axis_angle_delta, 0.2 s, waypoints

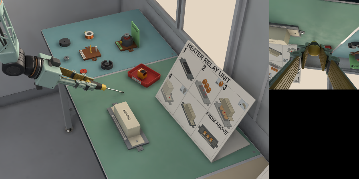R 685 -538 109, -3 -82 -57, 100 -3 0, 31. Base. Camera -566 -240 1206, 69 -28 -67, -38 -93 0

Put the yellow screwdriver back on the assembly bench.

position: 0.0 1.1 -2.9; rotation: 0.18 -0.98 -0.11 0.3; gripper: 0.0
base: 0.0 0.0 0.0
